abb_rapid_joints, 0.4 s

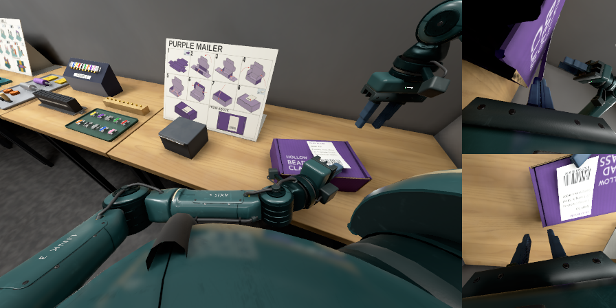R joints 22 109 -15 109 109 -92 34, 328 -475 150, -1 -1 -100, 34 94 -1, 34. L joints 56 -12 -94 100 -9 -39 -14, 255 -341 88, 25 -96 -12, 19 -8 98, 0. Torso joints 323. Base. Head -16 48. Camera 105 -22 399, 65 -19 -74, -28 -96 0
T_ROB_R: MoveAbsJ [21.6,108.8,-14.8,109.0,108.6,-92.0,33.5], vmax, fine, tool0;
T_ROB_R: g_MoveTo 34.3;
T_ROB_L: MoveAbsJ [55.5,-12.4,-94.2,100.1,-9.3,-39.0,-14.2], vmax, fine, tool0;
T_ROB_L: g_MoveTo 0.0;
Set_torso [322.8];
Set_base [0.0,0.0,0.0];
Set_head [-16.4,47.6];

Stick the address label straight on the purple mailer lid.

T_ROB_L: MoveAbsJ [55.4,-12.5,-94.3,99.9,-9.5,-38.9,-14.2], vmax, fine, tool0;
Set_base [0.1,0.0,0.0];
